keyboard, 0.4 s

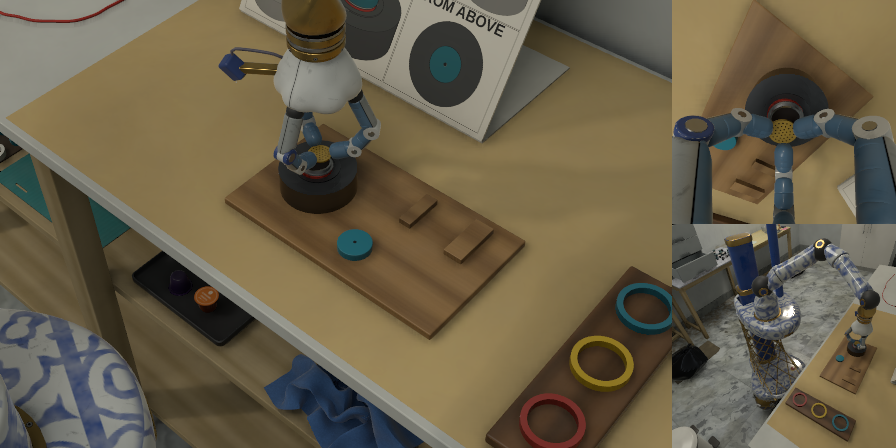R -33 777 831, 0 100 -1, 61 1 79, 21, tips 0 -20 133, 16 9 133, -15 9 133. Base. Camera 840, -1 73 68, 100 2 0

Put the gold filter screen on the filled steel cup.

> a2 w3 x15
